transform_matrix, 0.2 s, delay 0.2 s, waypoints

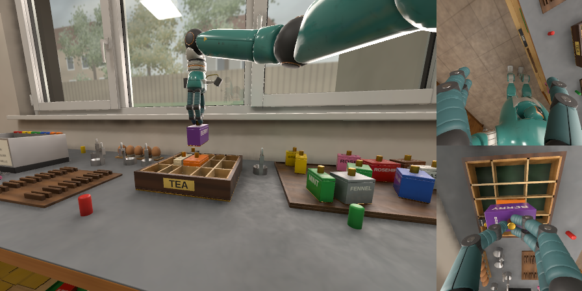R 598 -418 204, 2 -3 -100, -51 86 -3, 3, tips 0 -10 145, 12 10 146, -12 10 146. L 486 145 416, 0 0 -100, 0 -100 0, 126, tips 0 75 145, 12 -74 147, -12 -74 147. Base. Head -46 9. Camera 165 -67 205, 69 -71 -16, -72 -70 0
right matrix: -0.862 -0.507 0.021 0.598 -0.507 0.862 -0.026 -0.418 -0.006 -0.033 -0.999 0.204; gripper: 0.003; thumb: 0.000 -0.010 0.145; index: 0.012 0.010 0.146; middle: -0.012 0.010 0.146
left matrix: 1.000 0.001 -0.002 0.486 0.001 -1.000 0.001 0.145 -0.002 -0.001 -1.000 0.416; gripper: 0.126; thumb: 0.000 0.075 0.145; index: 0.012 -0.074 0.147; middle: -0.012 -0.074 0.147
base: 0.000 0.000 0.000
head: -0.801 0.161

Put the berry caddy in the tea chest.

right matrix: -0.859 -0.512 0.023 0.622 -0.513 0.858 -0.022 -0.388 -0.008 -0.031 -0.999 0.204; gripper: 0.000; thumb: 0.000 0.001 0.140; index: 0.012 0.003 0.143; middle: -0.012 0.001 0.143
left matrix: 1.000 0.000 0.000 0.486 0.000 -1.000 -0.001 0.145 0.000 0.001 -1.000 0.417
base: 0.001 0.000 0.000
head: -0.797 0.161
